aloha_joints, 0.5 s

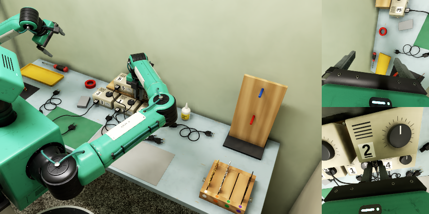R joints 96 11 -98 72 -82 85 47, 665 7 105, -2 1 -100, 22 -97 -1, 19. L joints 91 69 -53 126 -99 109 -29, 495 374 332, 52 15 -84, -83 -16 -54, 110. Torso joints 568. Base. Camera -150 -793 1069, 58 46 -67, 64 -77 2
[1.587, 1.208, -0.925, 2.203, -1.734, 1.910, -0.506, 1.00, 1.671, 0.193, -1.707, 1.257, -1.425, 1.488, 0.826, 0.17, 0.568, 0.000, 0.000, 0.000]

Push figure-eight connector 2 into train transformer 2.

[1.584, 1.207, -0.928, 2.197, -1.738, 1.907, -0.510, 1.00, 1.664, 0.161, -1.706, 1.180, -1.429, 1.491, 0.784, 0.00, 0.568, 0.000, 0.000, 0.000]
